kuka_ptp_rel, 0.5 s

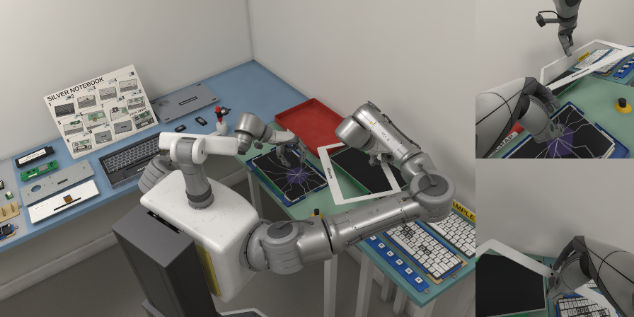R joints 84 60 -67 103 -126 101 -75, 662 -235 152, 17 0 -99, 67 -73 11, 7, tips 17 34 123, 19 65 124, 7 49 68, -11 47 60. L joints 46 44 -40 139 47 -78 51, 534 44 120, 4 -26 -97, -79 58 -19, 33, tips 15 -26 134, 25 -75 135, 6 -76 135, -11 -44 72. Torso joints 650. Camera -398 -640 1177, 52 55 -66, 64 -76 -13

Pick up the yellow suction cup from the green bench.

R: PTP_REL {A1 -2.33, A2 12.32, A3 0.49, A4 4.95, A5 2.49, A6 3.72, A7 4.66}
R: GRIP(0.0)
L: PTP_REL {A1 4.11, A2 -13.75, A3 -13.06, A4 0.28, A5 -12.96, A6 -7.78, A7 6.95}
L: GRIP(33.6)
